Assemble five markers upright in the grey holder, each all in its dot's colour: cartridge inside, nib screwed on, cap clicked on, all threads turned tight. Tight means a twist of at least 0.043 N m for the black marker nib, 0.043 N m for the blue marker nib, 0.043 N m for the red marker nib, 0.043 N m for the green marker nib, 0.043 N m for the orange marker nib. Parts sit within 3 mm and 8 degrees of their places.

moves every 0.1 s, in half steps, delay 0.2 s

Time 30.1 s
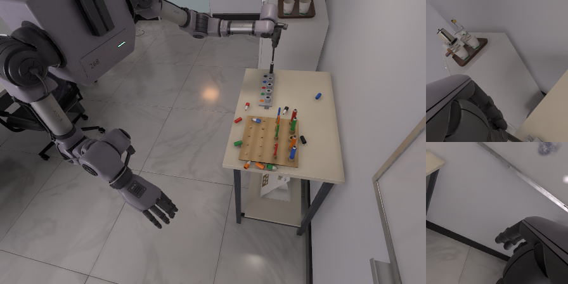C550 R440659323500600500589500454096t515488623i526605624m505606625r484606622l460602603e361649374 L564660542499600502453501412000t515461624i521449624m505445625r488457555l472460550e470618522

hold
hold
hold
hold
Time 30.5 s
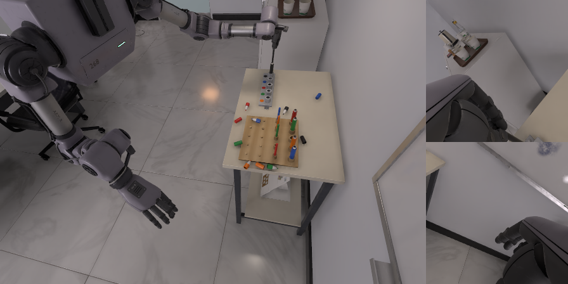C550 R440659323500600500589500454096t515488623i526605624m505606625r484606622l460602603e361649374 L565661542499600503453502412000t515461624i521449624m505445625r488457555l472460550e471618521

L500502500
L500504500
L500508500
L500510500
L499510498
L499510498
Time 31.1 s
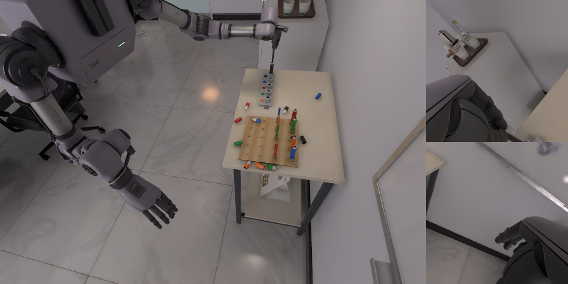C550 R440659323500600500589500454096t515488623i526605624m505606625r484606622l460602603e361649374 L565662542499600503453502412000t515461624i521449624m505445625r488457555l472460550e470619520

L499510498
L497512499
L495514498499500503500
L495516498
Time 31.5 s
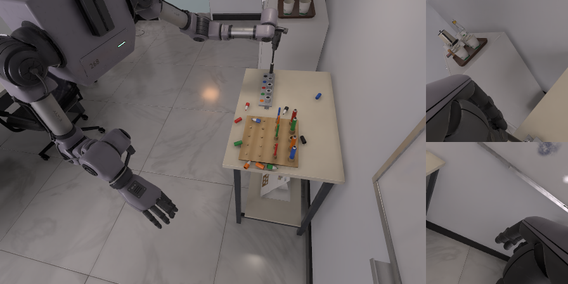C550 R441659323500600500589500454096t515488623i526605624m505606625r484606622l460602603e361649374 L565663542499600503453502412000t515461624i521449624m505445625r488457555l472460550e470619520

hold
hold
L495512498i500503499m500509496
hold
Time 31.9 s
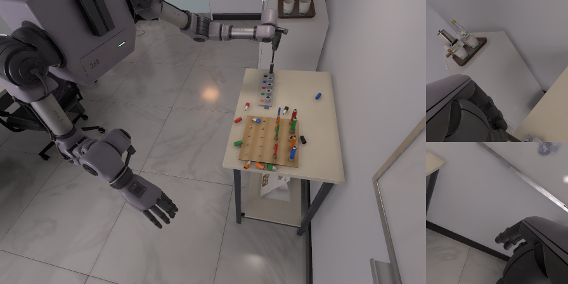C550 R441659323500600500589500454096t515488623i526605624m505606625r484606622l460602603e361649374 L565664542498600503453502412000t515461624i521450624m505445625r488457555l472460550e471619519

Lt500491497i500502499m500507497
L497506499500498500500t500497499i500501500m500502499
L500500500t500501500i500500499m500499500
L500500500500496500500i500499500
Lt500501500m500499500
L500500500500496500500t500501500i500498500m500499500
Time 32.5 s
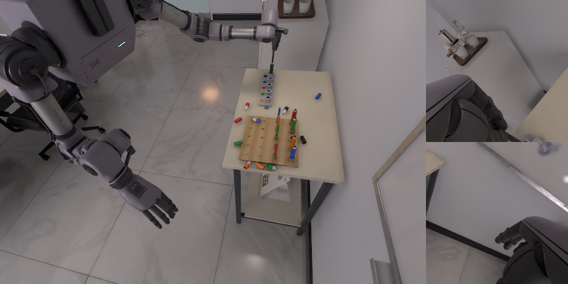C550 R440659323500600500589500454096t515488623i526605624m505606625r484606622l460602603e361649374 L565664542498600503454502411001t515462624i521449624m505444625r488457555l472460551e471619519

L500498500t500503500i500496500m500497500
L500484500t500507500i501489501m500493500r500501503l500501502
L500470500t500510500i501485501m500489500r500501505l501502505
L500464504500498500500t500512500i501485501m500489500r500501505l501502506
